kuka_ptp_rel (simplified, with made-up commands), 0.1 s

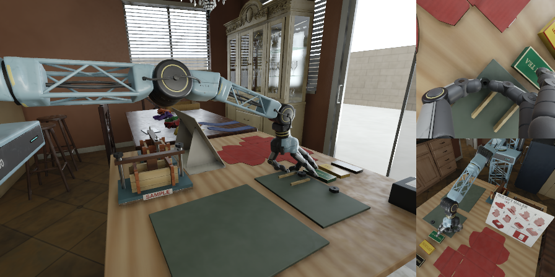R joints -9 86 -19 27 22 53 49, 1072 84 18, 26 3 -97, 62 -77 14, 13, tips 0 -21 158, 30 110 168, 0 16 160, -30 111 168. Torso joints 529. Base. Camera 411 -574 439, 37 88 -29, 92 -40 -4

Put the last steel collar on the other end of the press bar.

PTP_REL {A1 -0.02, A2 -0.31, A3 0.01, A4 0.19, A5 -0.03, A6 0.14, A7 -0.02}
GRIP(0.0)
